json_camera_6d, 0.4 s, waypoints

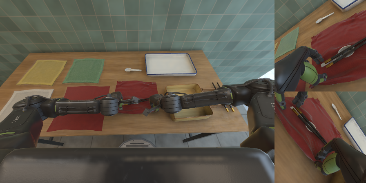R 102 102 603, 10 63 77, -35 -70 62, 0, tips 16 32 123, 23 45 124, 7 45 124, -10 43 56, -22 42 51. L -99 77 606, 7 56 83, 20 80 -56, 35, tips 15 -22 124, 24 -72 125, 6 -72 125, -10 -40 66, -22 -39 60. Base. Head 0 57. Camera 585, 0 -54 -84
{"right": {"position": [0.102, 0.102, 0.603], "rotation": [-0.930, 0.332, -0.157, -0.355, -0.701, 0.619], "gripper": 0.000, "thumb": [0.016, 0.032, 0.123], "index": [0.023, 0.045, 0.124], "middle": [0.007, 0.045, 0.124], "ring": [-0.010, 0.043, 0.056], "little": [-0.022, 0.042, 0.051]}, "left": {"position": [-0.099, 0.077, 0.606], "rotation": [0.977, -0.205, 0.056, 0.201, 0.803, -0.562], "gripper": 0.035, "thumb": [0.015, -0.022, 0.124], "index": [0.024, -0.072, 0.125], "middle": [0.006, -0.072, 0.125], "ring": [-0.010, -0.040, 0.066], "little": [-0.022, -0.039, 0.060]}, "base": [0.000, 0.000, 0.000], "head": [-0.002, 0.999]}

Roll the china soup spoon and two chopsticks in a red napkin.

{"right": {"position": [0.102, 0.102, 0.603], "rotation": [-0.930, 0.333, -0.157, -0.355, -0.700, 0.619], "gripper": 0.000, "thumb": [0.016, 0.045, 0.119], "index": [0.021, 0.039, 0.121], "middle": [0.005, 0.040, 0.121], "ring": [-0.010, 0.043, 0.056], "little": [-0.022, 0.042, 0.051]}, "left": {"position": [-0.086, 0.075, 0.608], "rotation": [0.977, -0.204, 0.056, 0.200, 0.803, -0.561], "gripper": 0.036, "thumb": [0.015, -0.021, 0.124], "index": [0.024, -0.072, 0.125], "middle": [0.006, -0.072, 0.125], "ring": [-0.010, -0.040, 0.066], "little": [-0.021, -0.039, 0.059]}, "base": [0.000, 0.000, 0.000], "head": [-0.002, 0.999]}
